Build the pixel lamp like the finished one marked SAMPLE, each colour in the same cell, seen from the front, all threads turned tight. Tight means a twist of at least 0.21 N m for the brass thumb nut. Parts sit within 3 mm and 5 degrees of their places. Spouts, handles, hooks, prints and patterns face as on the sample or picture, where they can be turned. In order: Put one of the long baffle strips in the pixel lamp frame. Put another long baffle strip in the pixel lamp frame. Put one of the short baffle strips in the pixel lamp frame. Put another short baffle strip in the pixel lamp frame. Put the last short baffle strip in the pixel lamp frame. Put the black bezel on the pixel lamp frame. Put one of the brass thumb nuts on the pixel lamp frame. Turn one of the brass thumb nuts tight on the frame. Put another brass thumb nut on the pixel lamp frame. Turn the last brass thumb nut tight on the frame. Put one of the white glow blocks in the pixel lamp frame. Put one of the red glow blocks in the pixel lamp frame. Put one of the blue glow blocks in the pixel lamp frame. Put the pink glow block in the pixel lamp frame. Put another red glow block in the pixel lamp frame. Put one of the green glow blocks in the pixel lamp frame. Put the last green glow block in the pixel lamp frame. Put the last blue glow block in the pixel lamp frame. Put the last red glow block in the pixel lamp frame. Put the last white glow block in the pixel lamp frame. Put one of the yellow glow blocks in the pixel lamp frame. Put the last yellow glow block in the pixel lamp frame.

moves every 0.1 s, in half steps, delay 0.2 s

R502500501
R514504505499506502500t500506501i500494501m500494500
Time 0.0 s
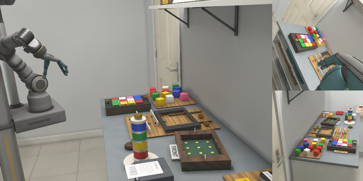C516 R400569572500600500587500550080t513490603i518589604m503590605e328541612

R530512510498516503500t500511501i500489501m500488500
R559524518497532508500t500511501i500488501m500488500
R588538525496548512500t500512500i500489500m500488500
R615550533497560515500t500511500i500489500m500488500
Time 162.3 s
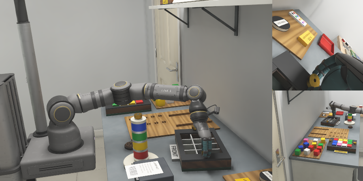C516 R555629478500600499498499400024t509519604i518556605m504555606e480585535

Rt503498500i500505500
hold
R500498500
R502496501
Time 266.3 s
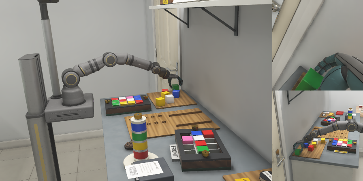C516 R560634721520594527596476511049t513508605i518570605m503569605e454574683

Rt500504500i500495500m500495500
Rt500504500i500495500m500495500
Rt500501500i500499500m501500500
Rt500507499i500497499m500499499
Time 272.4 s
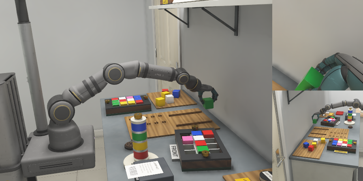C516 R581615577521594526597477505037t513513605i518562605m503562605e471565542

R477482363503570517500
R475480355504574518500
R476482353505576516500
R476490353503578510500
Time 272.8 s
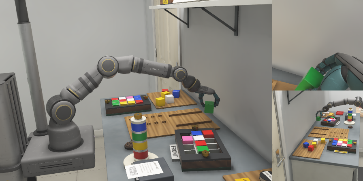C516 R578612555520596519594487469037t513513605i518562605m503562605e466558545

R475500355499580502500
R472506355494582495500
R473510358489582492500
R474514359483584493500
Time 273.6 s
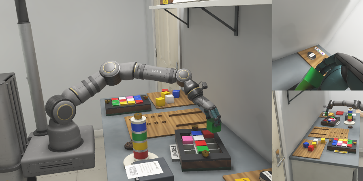C516 R569613504527596490527483405037t513513605i518562605m503562605e469566550

R492532447491532498500
R496522475
R497510490
hold
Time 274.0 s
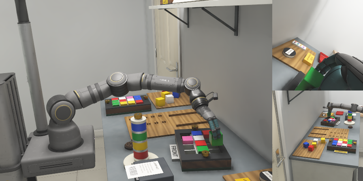C516 R567619489524594476498476403037t513513605i518562605m503562605e476577543

hold
hold
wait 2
R500504500505500504500
R500512503508500506500
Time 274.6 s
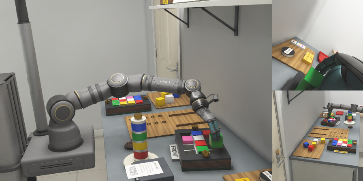C516 R566619489524594476497476403037t513513605i518562605m503562605e477578543

R500524503508500506500
R500532500505500504500
R500538500
R500540500
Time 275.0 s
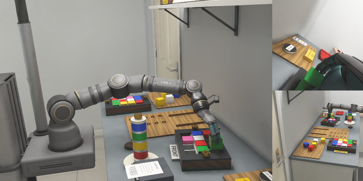C516 R566622489521595479498479402037t513513605i518562605m503562605e477579541

R500538500
R498534499
R498522499
hold
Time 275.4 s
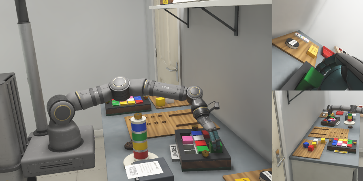C516 R566629489521596480498480402037t513513605i518562605m503562605e478582541

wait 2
Rt500508499i500496499m500497499
R500498500t500501500i500499500m500499500
Rt500499500i500501500m500501500
R500494500t500499500i500502500m500502500
R501488498t500498500i500502500m500503500
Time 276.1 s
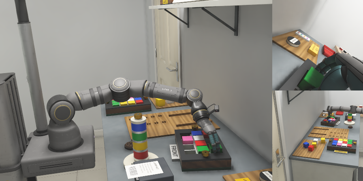C516 R566631489521596480498480402038t513512605i518563605m503562605e478583541

R501478498t500497500i500503500m500503500
R500464497t500493500i500508500m500509500
R498452499t500491500i500511500m500512500
R498450499t500494500
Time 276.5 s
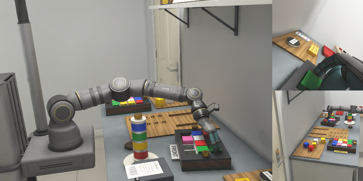C516 R566630489521596480498480402043t513510605i518565605m503565605e478583541

R500460500
R500476500i500502500
hold
hold
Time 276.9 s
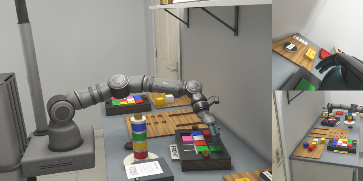C516 R566622490521596480498480402061t513502605i518576605m503576605e477579540

hold
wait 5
B500502500
B500507500
B500515500
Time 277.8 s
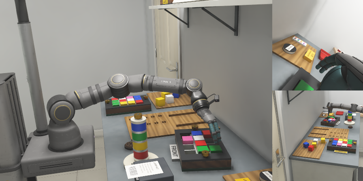C516 R566621490521596480498480402062t512502605i518576605m503577605e477579540

B500524500
B500532500
B500540500
B500547501
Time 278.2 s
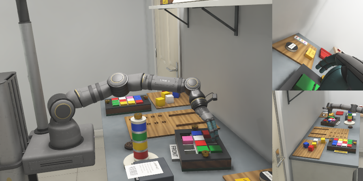C516 R565621496521596480498480402062t512502605i518576605m503577605e476578545

B500554501
B500560501
B500565500
B500568500
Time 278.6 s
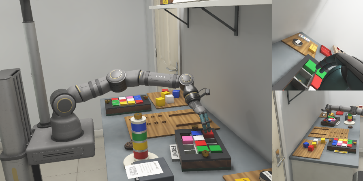C516 R562621516521596480498480402062t512502605i518576605m503577605e474578564

B500572500
B500574501
B500576501
B500577501
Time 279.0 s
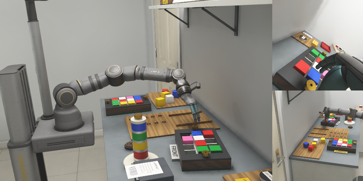C516 R558621544521596480498480402062t512502605i518576605m503577605e469579591

B500577501
B500575501
B500572500
B500569500
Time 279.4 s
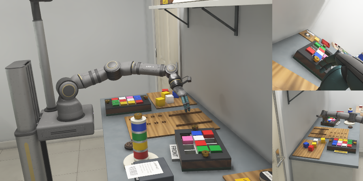C516 R553621575521596480498480402062t512502605i518576605m503577605e464579621

R501500498 B500564500
B500559501
B500554501
B500548500
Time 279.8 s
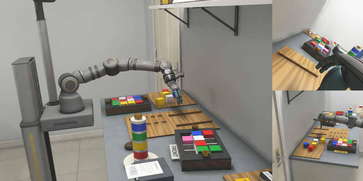C516 R549621603521596480498480402062t512502605i518576605m503577605e460579649

B500541500
B500532500
B500524501
B500516500
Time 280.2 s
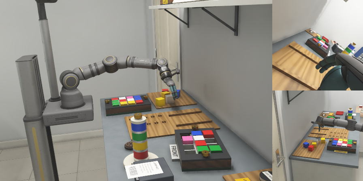C516 R546621621521596480498480402062t512502605i518576605m503577605e457579669

B500508500
hold
hold
hold
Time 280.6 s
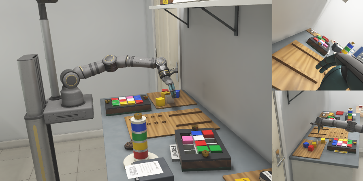C516 R545621627521596480498480402062t512502605i518576605m503577605e456579676

hold
R502498514502492501500
R506498532502482504500
R512498561502466507500
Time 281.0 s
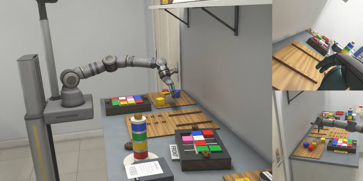C516 R545621627521596480498480402062t512502605i518576605m503577605e456579676

R517498585501452508500
R522500608502440511500
R525500625501432513500
R527500632499428514500
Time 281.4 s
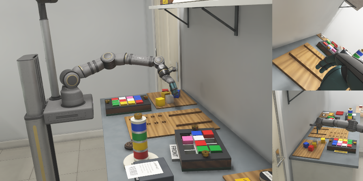C516 R547621636521597485516481403062t512502605i518576605m503577605e453575681

R527500635497426515500
R526500633497426515500
R527502632495426514500
R525504621494432511500
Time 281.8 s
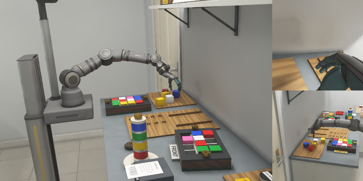C516 R552621662517598493561484423062t512502605i518576605m503577605e448570687

R522512605496440509500
R515522573497458508500
R509528542499476504500
R505524514
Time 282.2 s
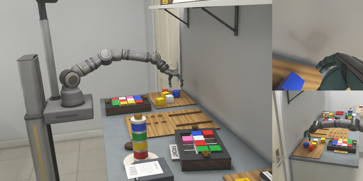C516 R556622683512599495588487454062t512502605i518576605m503577605e448570687

R500512503
hold
hold
hold
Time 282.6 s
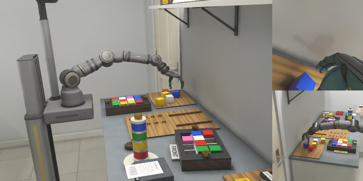C516 R557626687511599495591488460062t512502605i518576605m503577605e449572687

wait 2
R501516498t500504500i500495500m500495500
R501530498
R501540498i500495500m500495500
R500534497498500499500t500503500i500495500m500495500
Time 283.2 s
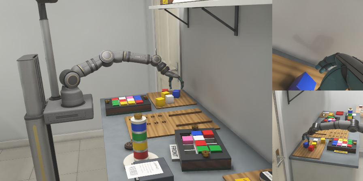C516 R557627687511599495591488460058t513503605i518574605m503575605e449572687

R498522499t500504500i500495500m500495500
Ri500495500m500495500
Rt500504500i500495500m500495500
Rt500504500i500495500m500495500
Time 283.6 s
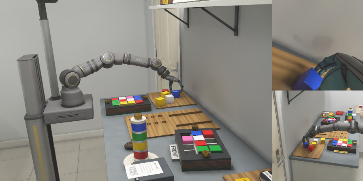C516 R557633687511599495591487460048t513507605i518568605m503569605e450575688

Rt500504500i500495500m500495500
Rt500504500i500495500m500495500
Rt500499500i500499500m500495500
Rt500502500i500499500m500499500
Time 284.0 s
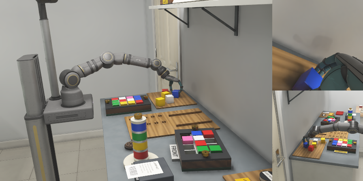C516 R557633687511599495591487460039t513511605i518562605m503563606e450575688

Rt500508499i500496499m500499499
Rt501515498i500492499m500498499
Rt501515497i500491498m500496498
Rt501515498i500490498m500494499
Ri499489498m500493499
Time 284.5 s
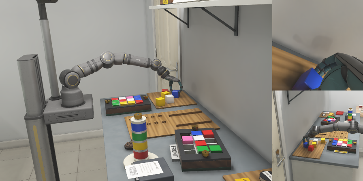C516 R557633687511599495591487460037t513512605i518562605m503562605e450575688

hold
R501490498i499490498
R501480498
R501460498
R498444499
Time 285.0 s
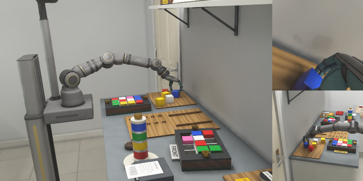C516 R557633687511599495591487460036t513512605i517560605m503561606e450575688

R498428499
R498422499
R501430498
R501448498
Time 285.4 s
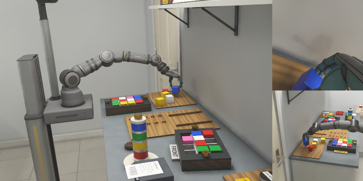C516 R557626687511599495591487460036t513512605i517560605m503561606e449572687

R500472497
hold
hold
R500498500
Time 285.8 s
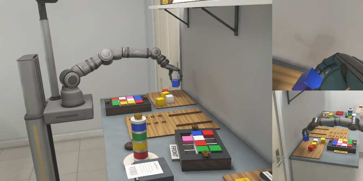C516 R557614687512599495591487460036t513512605i517560605m503561606e449569685

hold
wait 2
B500494500
B500483500
B500470500
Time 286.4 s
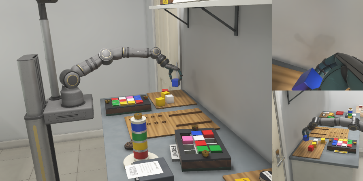C516 R557614687511599495591487460036t513512605i517560605m503561606e449569685

B500458500
Rt500516497i500491498m501495498 B500448501
R500498497 B500440501
B500434500
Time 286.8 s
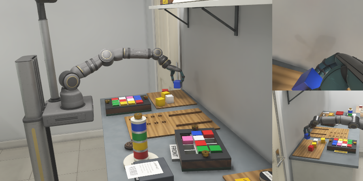C516 R559614674511599495591487460036t513512605i517560605m503561606e451569675

B500431500
B500430501
B500432501
B500437500
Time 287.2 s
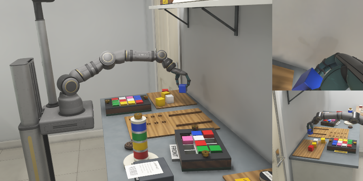C516 R563614648511599495591487460036t512512604i518560605m504561605e455569649

B501444500
B501453500
B500463500
B500475500
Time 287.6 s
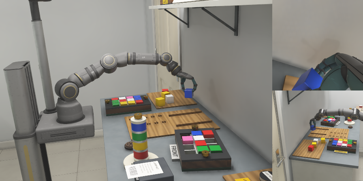C516 R567614623512599495591487460036t512512604i518560605m504561605e459569624

B500488500
hold
hold
hold
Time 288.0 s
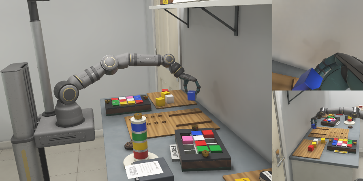C516 R569614614511599495591488460036t512512604i518560605m504561605e461569613

Rt502515498
hold
hold
R496498482500498500500
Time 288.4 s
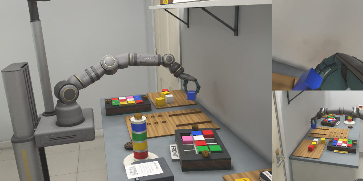C516 R569614615511599495591487460036t512512604i518560605m504561605e461569613

R490498460500496500500
R481498429500492500500
R474498404500488500500
R467498379500486500500
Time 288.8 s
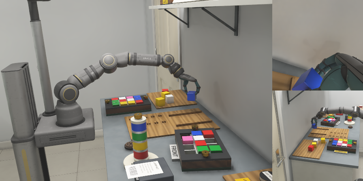C516 R568614611512599495592487462036t513512604i518560605m504561605e460567613

R464498364500484500500
R461498357502484501500
R461498357502482501500
R461498357500482500500
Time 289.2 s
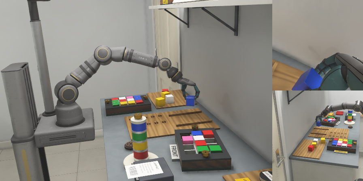C516 R562614590512599496595487470036t513512604i518560605m504561605e455555605

R461498357500482500500
R461498357499484502500
R462498355499484502500
R462500355500484500500
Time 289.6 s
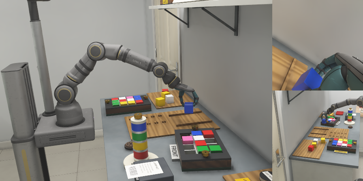C516 R556614565512599498597487480036t513512604i518560605m504561605e452547587

R464500357500482500500
R465502365502484501500
R469508380500486500500
R477518413500490500500
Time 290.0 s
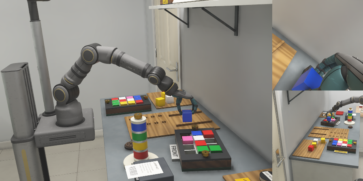C516 R549614540512599499599488491036t513512604i518560605m504561605e448546569

R486526448500494500500
R494522478
hold
hold
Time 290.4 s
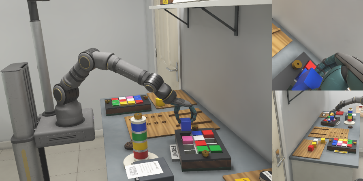C516 R545617525512599500599488496036t513512604i518560605m504561605e447551558

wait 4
R500498503
hold
hold
hold
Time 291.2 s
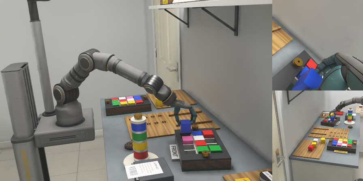C516 R545618525512599500599488496036t513512604i518560605m504561605e447552557

R503504500500498500500
R503512500
R503524500502498501500
R500530500
R500534500
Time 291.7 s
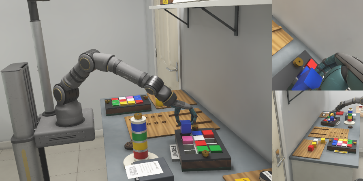C516 R545619525512599500599488497036t513512604i518560605m504561605e447552557

R500536500
R500536500
R500530500
R500520500
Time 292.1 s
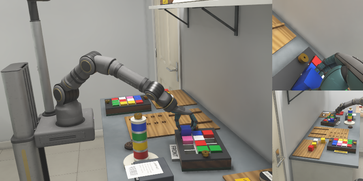C516 R545626525511599500599489497036t513512604i518560605m504561605e448554555

hold
hold
hold
Rt500508499i500495499m500498499
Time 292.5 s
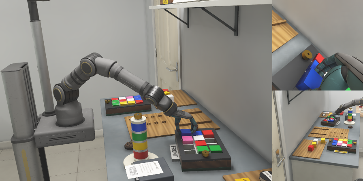C516 R545629525512599500599488497036t513512604i518560605m504561605e449556554

R500496500t500499500i500499500m500499500
Ri500501500m500501500
R502492501t500499500i500502500m500502500
R500480503t500499500i500503500m500503500
R500466510501500498500t500498500i500503500m500503500
R498456540t500493500i500510500m500510500
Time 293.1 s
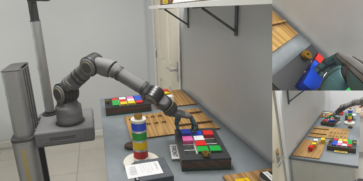C516 R545629525512599500599489497040t513510605i518562605m504562605e449556554

R496458579504500498500t500491500i500513500m500513500
R496470616504500498500t500494500
R495484638505500496500
R495496648505498496500
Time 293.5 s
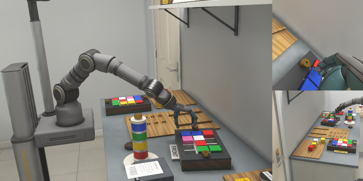C516 R545622531513599501599488497054t513504605i518571606m504571605e447551558

R493500651507498498500
R494500650507498498500
R494500652507500498500
R496498651505500496500
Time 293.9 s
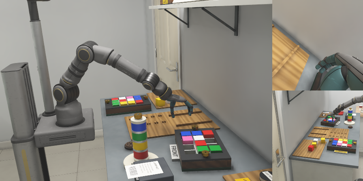C516 R544620556515599504599485497062t513501605i518576606m504577605e443543568

R494498652505498496500
R494498650507498498500
R494500650507498498500
R494500650507500498500
